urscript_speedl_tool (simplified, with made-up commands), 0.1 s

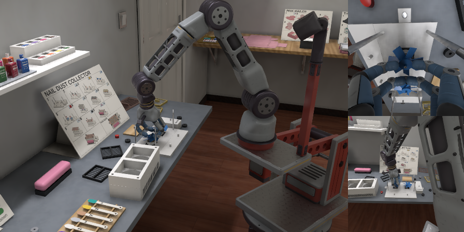R -92 704 1403, 10 97 21, -94 3 33, 24, tips 18 -21 131, 18 20 131, -18 7 130, -18 -8 130. Base. Camera 1530, 0 40 92, 100 0 0

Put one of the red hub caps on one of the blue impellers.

speedl(in_tool([0.000, 0.000, 0.000, 0.00, 0.00, 0.00]), a=5)
rq_move(188)
set_thumb([0.000, -0.026, 0.000])
set_index([0.000, 0.031, 0.000])
set_middle([0.000, 0.049, 0.006])
set_ring([0.000, -0.049, 0.006])
set_base([0.000, 0.000, 0.00])
